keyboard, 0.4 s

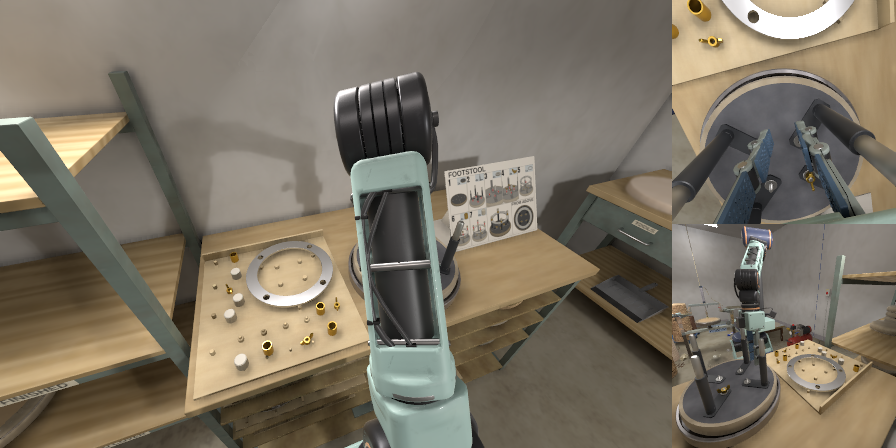R 135 526 598, 2 100 7, -33 -6 94, 35. Base. Camera 679, 0 61 79, 100 0 0

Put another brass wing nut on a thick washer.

> a100 f28 s21 q26 l1
